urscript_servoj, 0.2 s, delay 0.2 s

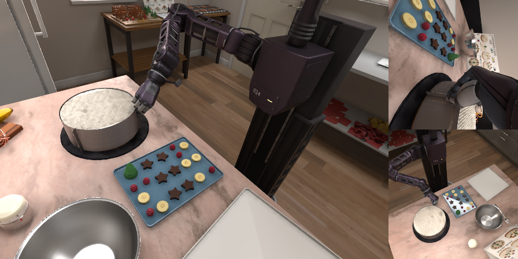R joints 112 61 -120 123 51 -42 15, 515 -183 87, 44 -29 -85, 55 84 0, 0, tips 13 35 104, 14 43 105, 5 38 53, -8 36 47, -18 35 42. Torso joints 612. Base. Camera 705 366 527, -47 -59 -66, -83 54 11
servoj([1.9478, 1.0559, -2.0974, 2.1452, 0.8948, -0.7411, 0.2571])
rq_move(255)
set_thumb([0.013, 0.035, 0.104])
set_index([0.014, 0.043, 0.105])
set_middle([0.005, 0.038, 0.053])
set_ring([-0.008, 0.036, 0.047])
set_little([-0.018, 0.035, 0.042])
set_torso([0.612])
set_base([0.000, 0.000, 0.0000])

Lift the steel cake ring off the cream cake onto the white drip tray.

servoj([1.9549, 1.0542, -2.0986, 2.1258, 0.9223, -0.7308, 0.2290])
rq_move(254)
set_thumb([0.016, 0.068, 0.083])
set_index([0.022, 0.007, 0.079])
set_middle([0.005, 0.037, 0.053])
set_ring([-0.009, 0.036, 0.047])
set_little([-0.018, 0.034, 0.043])
set_base([0.000, 0.000, 0.0001])
